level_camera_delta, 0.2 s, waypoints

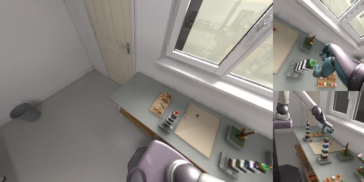R 721 622 -34, 4 100 0, 78 -3 63, 24, tips 16 20 106, 17 74 108, 6 44 74, -10 40 66, -22 39 59. Base. Camera 933, 0 80 60, 100 0 0

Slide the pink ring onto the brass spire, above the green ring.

R482495533500497501496t500501500i500498500m500500499r500500500l501501499 B500500500
